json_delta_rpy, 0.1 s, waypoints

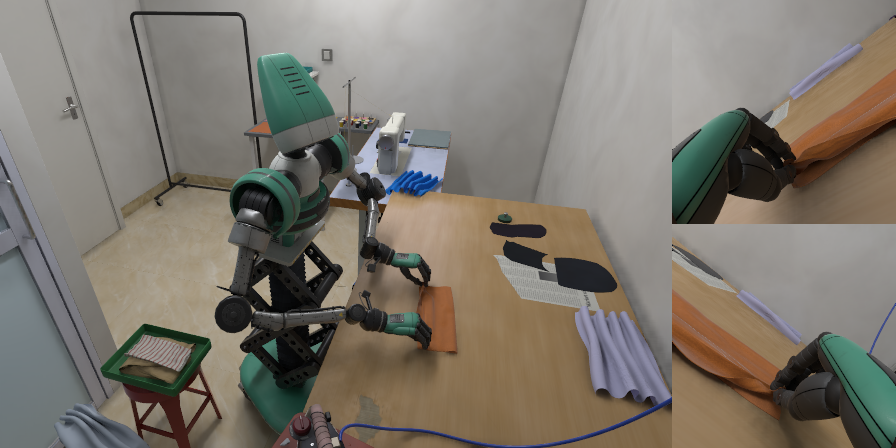R 511 -178 827, 55 18 -81, 77 25 58, 0, tips 13 43 124, 21 50 125, 4 53 125, -13 51 122, -29 54 110. L 460 76 829, 57 5 -82, -82 -8 -57, 0, tips 15 -42 123, 21 -56 126, 4 -53 124, -13 -52 122, -29 -54 110. Base. Camera 613 -1075 1731, -33 80 -51, 93 38 -1

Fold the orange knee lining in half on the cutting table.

{"right": {"position": {"x": -0.3, "y": 0.9, "z": 2.3}, "grip": 0.32, "thumb": {"thumb_x": 2.0, "thumb_y": -20.0, "thumb_z": 1.0}, "index": {"index_x": -0.9, "index_y": 20.3, "index_z": -0.1}, "middle": {"middle_x": 0.3, "middle_y": 16.8, "middle_z": 0.1}, "ring": {"ring_x": 0.0, "ring_y": 16.0, "ring_z": 0.0}, "little": {"little_x": -0.2, "little_y": 16.0, "little_z": 0.4}}, "left": {"position": {"x": -0.2, "y": 0.1, "z": 2.3}, "rotation": {"roll": 0.2, "pitch": 0.7, "yaw": 0.0}, "grip": 0.32, "thumb": {"thumb_x": 0.0, "thumb_y": 18.0, "thumb_z": 1.0}, "index": {"index_x": 0.0, "index_y": -14.0, "index_z": -1.0}, "middle": {"middle_x": 0.0, "middle_y": -17.0, "middle_z": 1.0}, "ring": {"ring_x": 0.7, "ring_y": -15.5, "ring_z": -0.9}, "little": {"little_x": 0.8, "little_y": -15.7, "little_z": -0.6}}, "base": {"forward": 0.5, "left": 0.0, "turn_left": 0.0}}
